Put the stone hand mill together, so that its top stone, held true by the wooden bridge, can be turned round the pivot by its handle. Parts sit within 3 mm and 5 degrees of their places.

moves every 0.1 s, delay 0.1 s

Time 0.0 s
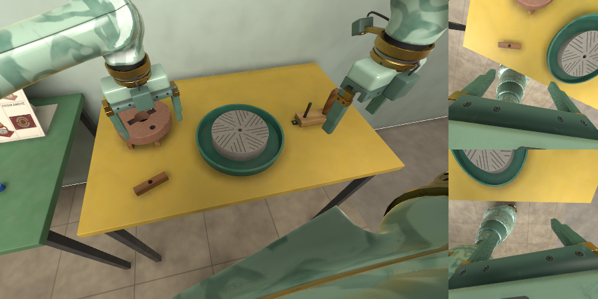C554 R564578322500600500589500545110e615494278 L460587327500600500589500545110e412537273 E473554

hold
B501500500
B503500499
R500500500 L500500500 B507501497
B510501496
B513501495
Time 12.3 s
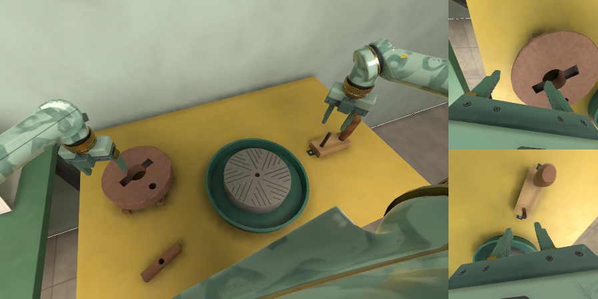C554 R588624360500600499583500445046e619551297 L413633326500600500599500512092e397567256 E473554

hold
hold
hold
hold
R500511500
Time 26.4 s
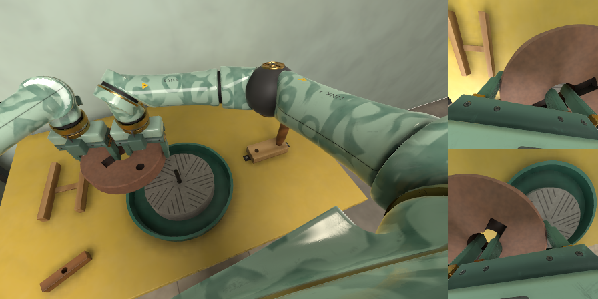C554 R448622329499600501599501513077e522560323 L416620326499600500599501511077e395560257 E473554

E509501
E527503
E545505
E549505
hold
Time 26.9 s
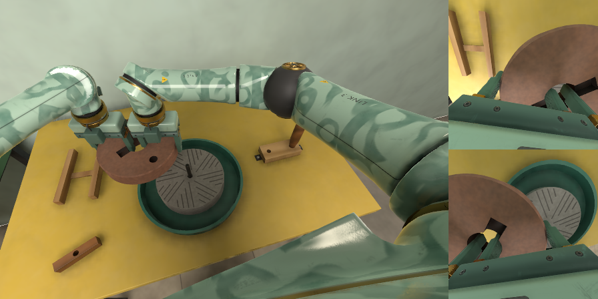C555 R460622335499600501600501502077e532560321 L427620335499600500600501500077e399560269 E480554

hold
L501492498
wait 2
R501495498
hold
R504495497 L504492497
R512494493 L512492493
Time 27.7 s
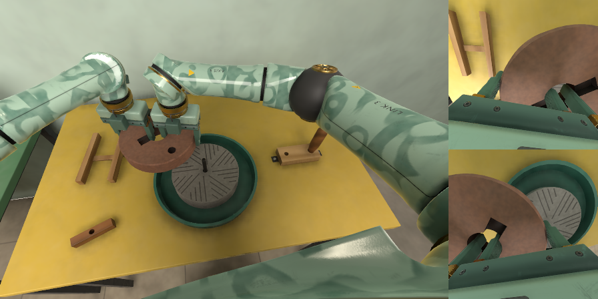C555 R469622338499600501600501493077e540560317 L437620341499600500600501491077e403560278 E485555

R522493488 L522491489
R532493484 L532491484500500499500
R537494482 L537491482
R539494481500499499500 L539492481
R539494482 L539493482500500498500
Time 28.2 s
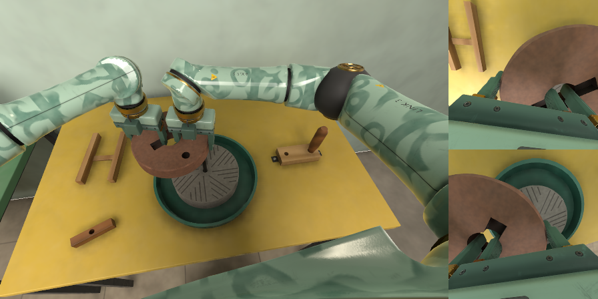C555 R481621333498600502600502493077e554561319 L449619336498600500600502491077e405560279 E485555

R538495482e536502497 L538493482
R535495483e533502496 L535493483
R528495485e526499496 L528492486
R519495489e517497498 L519493490
R509495494e507497499 L509493494
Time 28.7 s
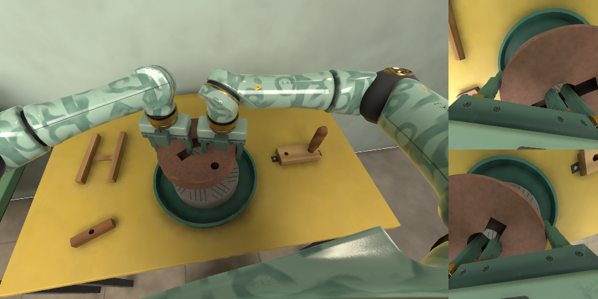C555 R499621325498600502600502493077e572562318 L466619328499600500600501491077e411560282 E485555

Re501498501
L500492499501500499500
hold
R501495498
hold
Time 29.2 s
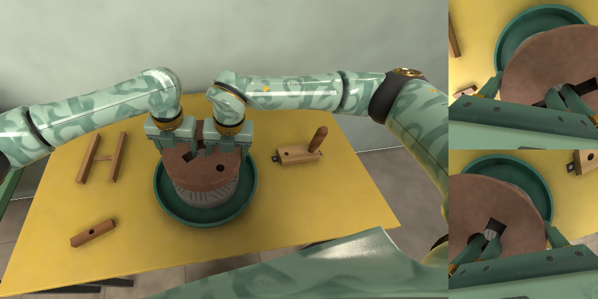C555 R501621324498600502600502493077e575562317 L469619327499600500600501491077e413560283 E485555

R501498498 L501495499
R500504500499500498500 L501503501500500498500
R500512501499500497500 L500511502500500497500
R500518500 L500517501
R501522499 L501519499
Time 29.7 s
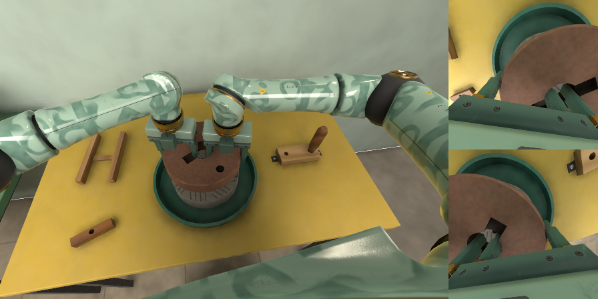C555 R501625325500600501600500493077e574563317 L469623328500600499600500491077e413563282 E485555

R502523497 L501520497
R501521497 L501518497
R501516498 L500513498
R501511499 L500508498
R501507498 L501504498
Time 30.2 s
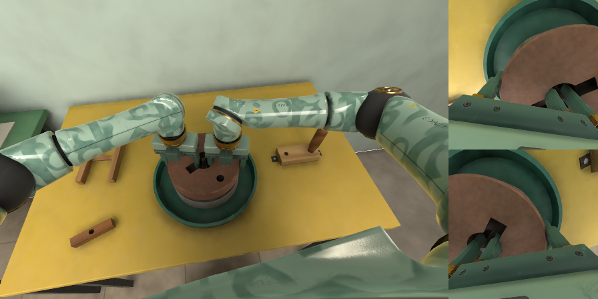C555 R501638325500600500600500493077e573570315 L469636328501600500600499491077e416570280 E485555

R501504498 L501501498
R501500498 L501497498
hold
hold
R501501498500500499510 L501501497499500499510
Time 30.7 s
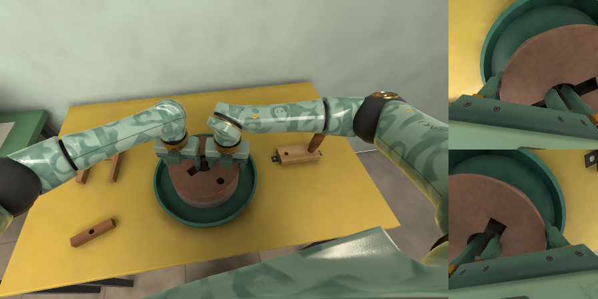C555 R501641325500600501600500493077e572571314 L469640329500600500600500491077e417572280 E485555

R501501498500500499508 L501501497499500499508
hold
hold
R500496500500500499503 L499497500500500500503
R501485499 L498486499
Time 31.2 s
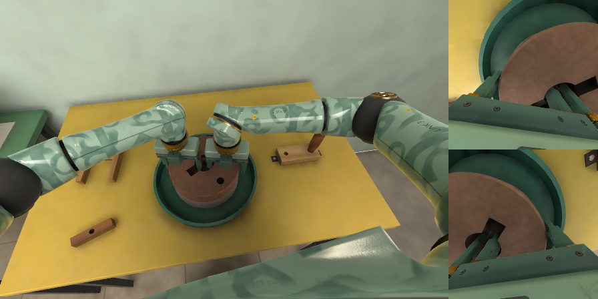C555 R501641325501600501600499493085e572572314 L469640328501600500600499491085e417572280 E485555

R502473499 L498474499
R502466500 L498467500
R505465501500500500476e508483505 L497465498499500500468
R513467504500502500500e515484502 L492468494499502500500
R524472507500504500500 L483477487500506500500
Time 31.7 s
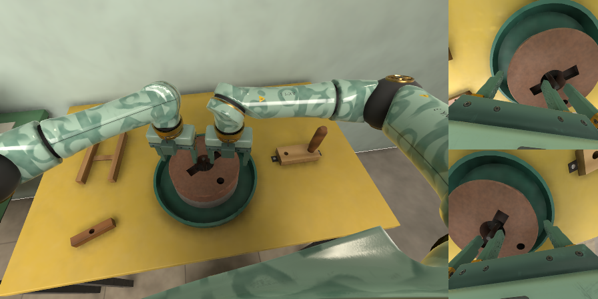C555 R503627326501600501600499493068e574565317 L468626328501600500600499491064e413566281 E485555

R537480512500507500500 L471492477500513500500
R547488515499508500500 L461504470500518500500
R551491517499509500500 L457511467499520500500
R551492517500509500500 L457513467499520500500
R551492517500509500500 L457514467500520501500e465510461
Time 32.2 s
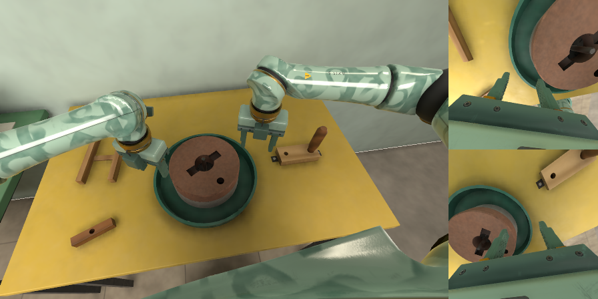C555 R525619333500600500598500479064e592558313 L450625315501600500594499465056e395564272 E485555

R551492517500509500500 L457514467500520501500
R552492517500509499500 L457515467499519500500
R551492518500509499500 L458516467499519500500
R551492517500509500500 L458517467500519500500
R551492517500509500500 L458516468500519500500
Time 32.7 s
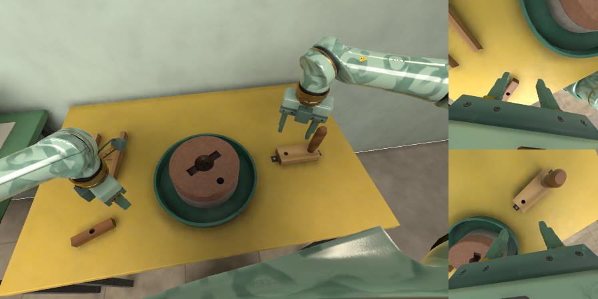C555 R551615343500600500593500464064e610551302 L428633298501600500575499434056e378567250 E485555

R550492517500509500500 L459515469500519501500
R546493516500509500500 L462514471501518501500
R536495512501507500500 L470511477500514500500
R524496508501504499500 L480507485500509500500
R512498504 L490503493
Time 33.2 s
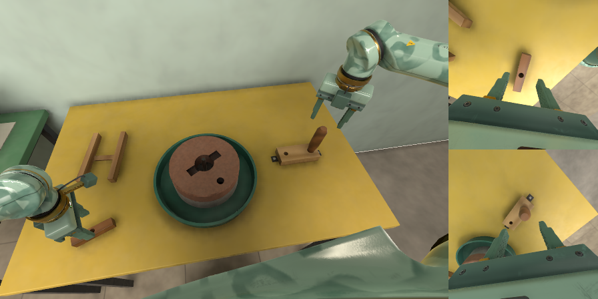C555 R575612351500600501587500451064e620547293 L409640284501600500552500414056e369563228 E485555

hold
R500499500500500500500
hold
hold
R500500499
L500503500
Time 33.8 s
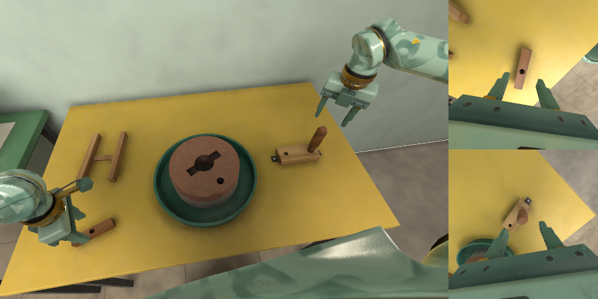C555 R576612351500600501587500450064e620547293 L408640283500600500551500414056e368563227 E485555

L500512500
L499520500
L499524501
L500525501
L500522500
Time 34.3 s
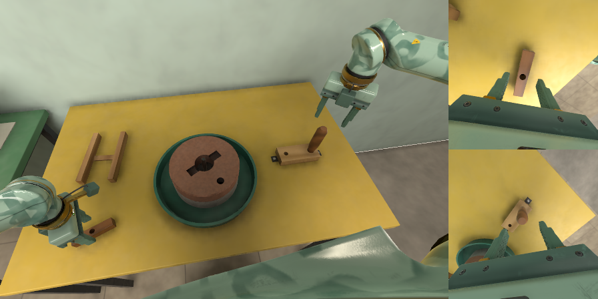C555 R576612351500600501587500450064e620547293 L408649284500600500551500414056e370567228 E485555

L500517499
hold
L500502500
hold
L500500500500500500460
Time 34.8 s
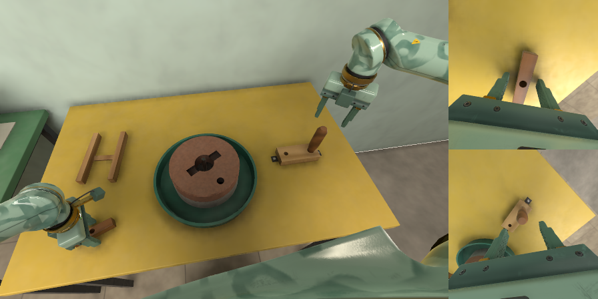C555 R576612351500600501587500450064e620547293 L408655284500600500551500414056e372570229 E485555

L500499500500500500460
L500499500500500500460
hold
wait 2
L501488500
L502475501
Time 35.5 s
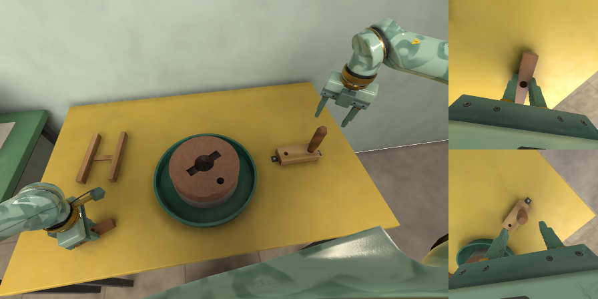C555 R576612351500600501587500450064e620547293 L408655284500600500551500414023e372570229 E485555

L510469505500499500500
L520469511500498500500
L533472518500498500500
L541475523499498500500
L545477525499497500500
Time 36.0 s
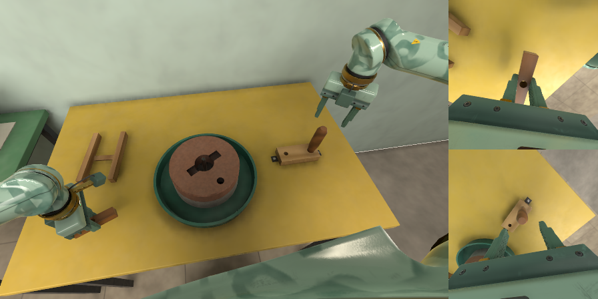C555 R576612351500600501587500450064e620547293 L415641288500600501553501415023e372567234 E485555

L545477526500497500500
L545477525500498500500
L545477525500498500500
L546478526500497500500
L546481526500497499500
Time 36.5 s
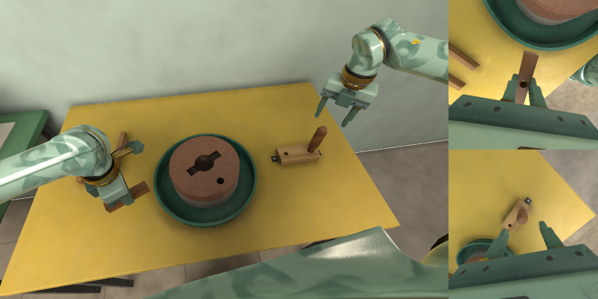C555 R576612351500600501587500450064e620547293 L439629301500600500557500418023e383568256 E485555

L547483526501497499500
L547485527
L548488527501498500500
L548491527500497500500
L548494527501497500500
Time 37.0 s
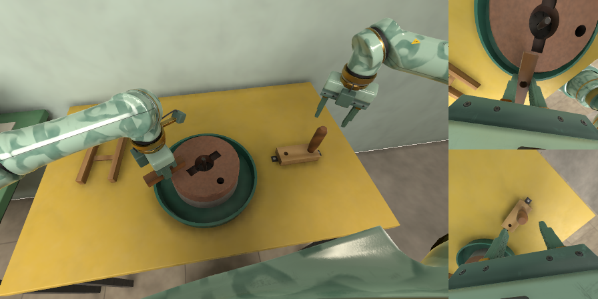C555 R576612351500600501587500450064e620547293 L463621315500600500561500421023e403565277 E485555

L545496525501498500500
L536497520501498499500
L526499514
L513500508
L504500503501500500500
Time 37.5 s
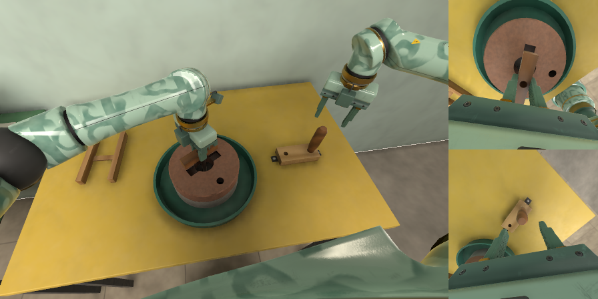C555 R576612351500600501587500450064e620547293 L484619327500600500564500423023e424562286 E485555

hold
hold
L499506498
L498513497
L498516498
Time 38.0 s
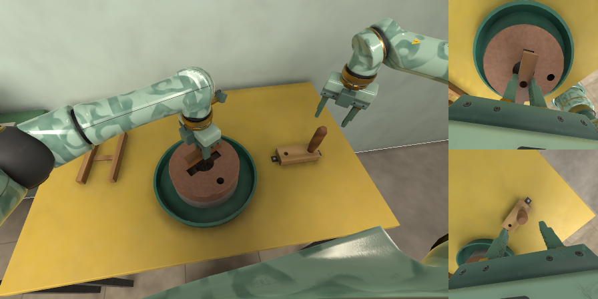C555 R576612351500600501587500450064e620547293 L485621327500600500564500423023e425564286 E485555

L499514499501500499500
L500513499
L500512499
L500508499
hold
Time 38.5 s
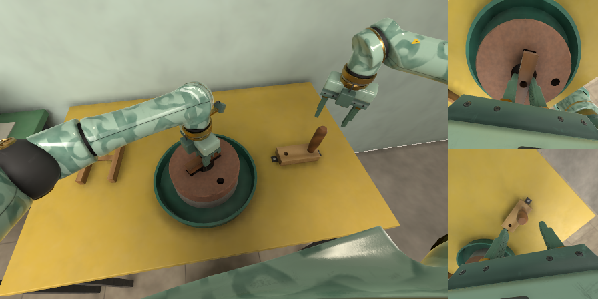C555 R576612351500600501587500450064e620547293 L485627327501600501564500423023e426568285 E485555

hold
L500499500
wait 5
L500499499
hold
hold
L500499500
hold
L500500500
L500503500500500501500
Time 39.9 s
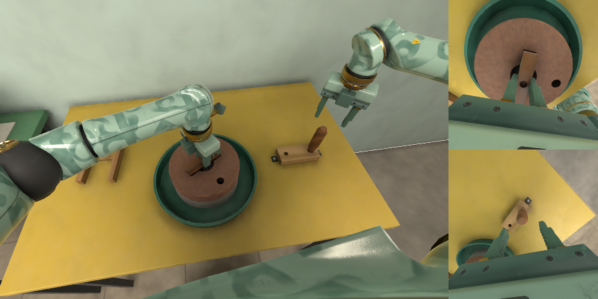C555 R576612351500600501587500450064e620547293 L485628327501600501564500423023e426568285 E485555

L501506500
L501507500500500501500
L500507500
L500508499
L500506499
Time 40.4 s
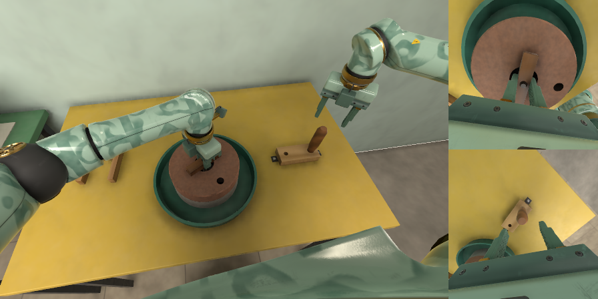C555 R576612351500600501587500450064e620547293 L485632327500600501564501423023e427569284 E485555

hold
hold
R500510501 L500501500500500500510
R499521502 L500501500500500500508
R499528502
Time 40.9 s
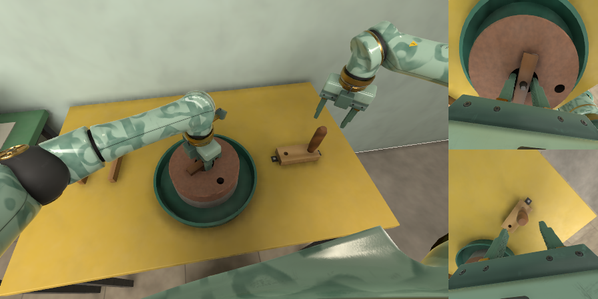C555 R576615351500600500587500451064e620547293 L485633327500600501564501423033e428570284 E485555

R500528502
R500526501 L500499499
R500525500
R500522500
R500519500
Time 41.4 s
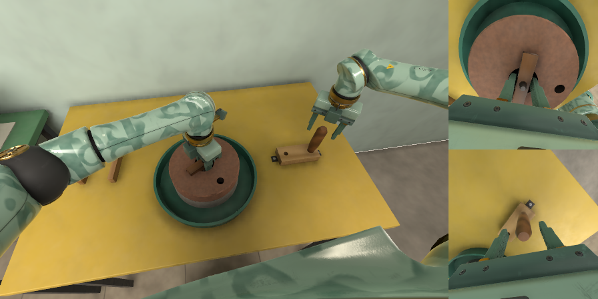C555 R576630352500600500587500451064e616553295 L485633327500600501564501423031e428570284 E485555

R501511500
hold
hold
R500499499500501500460
R500500499500501500460
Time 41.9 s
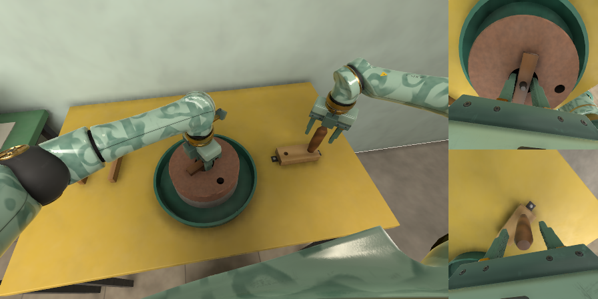C555 R576633352500600500587500450064e616555295 L485633327500600501564501423031e428570284 E485555

R500500500500500500460
R500499500500500500469
hold
hold
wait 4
R500487499 L500487500
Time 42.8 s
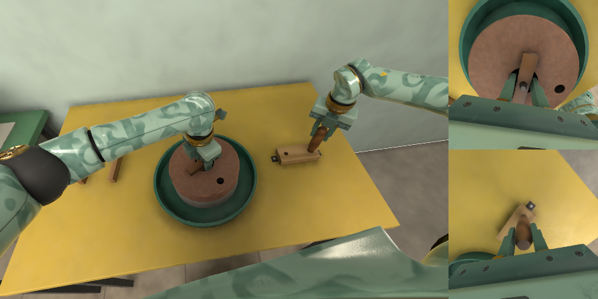C555 R576633352500600500587500450031e616555295 L485633327500600501564501423031e428570284 E485555

R500475499 L499474499
R499466499 L495467498
R497465498 L488468496
R490466495 L472476493
R481471490 L457486489499500500500e458495488
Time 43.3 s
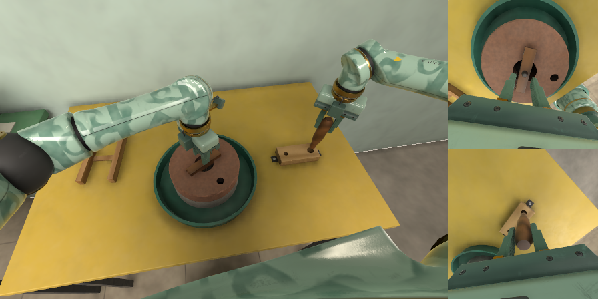C555 R576621352500600501586500450031e618550294 L483621327500600501564501423031e423564286 E485555

R467479483 L447492486e452499481
R457486478499499500500 L445494484
R452489476 L444495484499500500500
R452491475 L445496484
R452491475500500500500 L445496484
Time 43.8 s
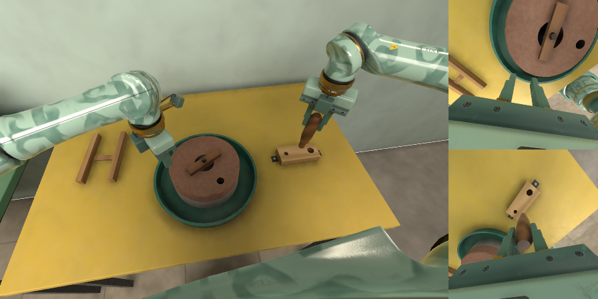C555 R556610342500600500587500450031e614549299 L455615319500600501564501423031e395561273 E485555

R452490476 L444496484
R452490476 L445496485
R452490476e469508522 L448496486
R452490476 L458496488
R453491476 L470497491
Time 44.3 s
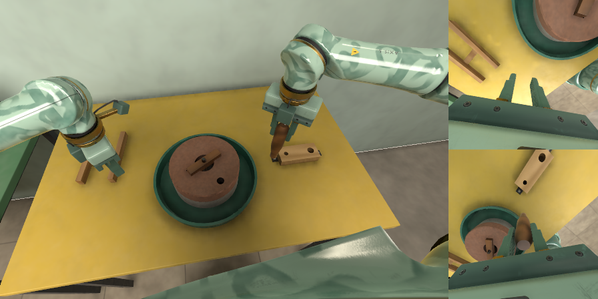C555 R531605329500600501587500450031e599552311 L427613312500600501564501423031e378557256 E485555

R453491476500500500500 L484498496
R453491476
R453491476
R455493478e453505512 L500500499
R464497482
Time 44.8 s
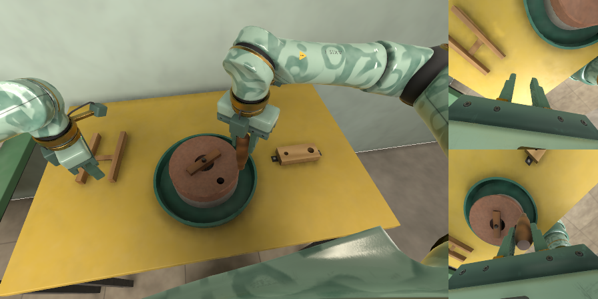C555 R508600318501600501587500450031e581552319 L422612310500600501564501423031e376557253 E485555

R475500487
R488501493
R496501497
R500500499
hold
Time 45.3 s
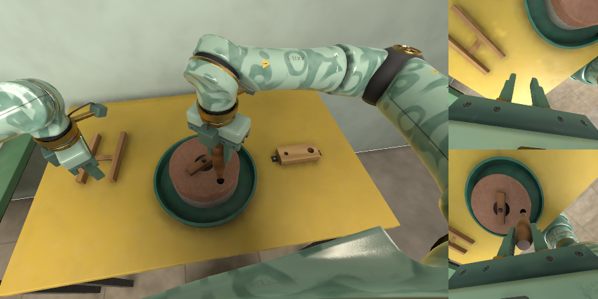C555 R496600312500600501587500450031e568554321 L421613310500600501564501423031e377557253 E485555

hold
R501507501
R501514502
R501517502
R501516501
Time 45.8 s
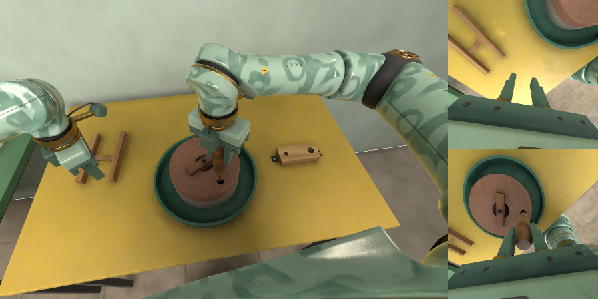C555 R497605313500600500587500450031e569557320 L421613310500600501564501423031e376557253 E485555

R501515500
R500513500
R500513500
R500513500
R501512500
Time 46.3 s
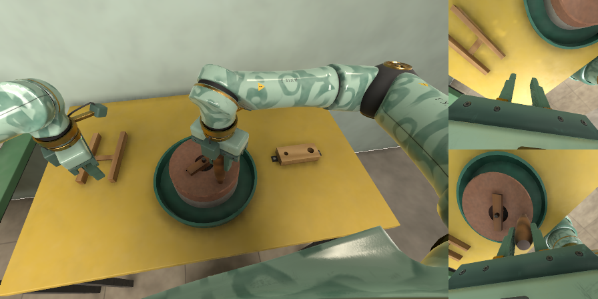C555 R497612313500600500587500450031e570560319 L421613310500600501564501423031e377557253 E485555

R501511500
R501507500
hold
hold
R500501500500500500525
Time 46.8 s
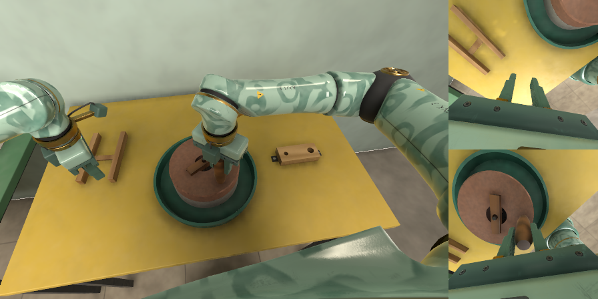C555 R497616313500600500587501450031e570562319 L421613310500600501564501423031e377557254 E485555

hold
hold
hold
R500494499e499500500
R500484499e499494502
